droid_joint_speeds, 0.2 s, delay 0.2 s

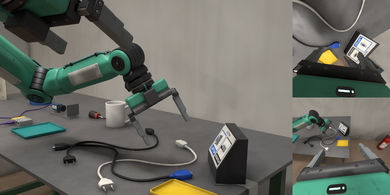R joints 42 21 -29 128 -122 82 0, 525 -12 349, 41 76 -51, 90 -43 7, 110. L joints 23 50 -22 110 42 -81 -41, 612 379 119, 49 -1 -87, 82 33 46, 110. Torso joints 679. Camera 658 -467 358, -12 98 -18, 99 12 0

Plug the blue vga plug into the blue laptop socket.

[0.00, 0.00, 0.00, 0.00, 0.00, 0.00, 0.00, 0.00, 0.33, 0.03, -0.62, 0.00, -0.46, 0.01, -1.04, 0.00, 0.000]
